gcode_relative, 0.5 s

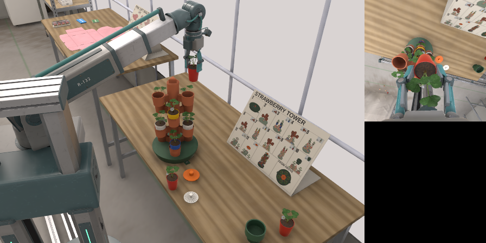R 297 -595 1136, 0 0 -100, -77 -64 0, 48. Base. Camera -874 -339 1729, 79 -14 -59, -18 -98 -2

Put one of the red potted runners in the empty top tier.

G91 G1 X43.3 Y61.0 Z-19.3 A0.2 B0.3 C1.1 S45.3
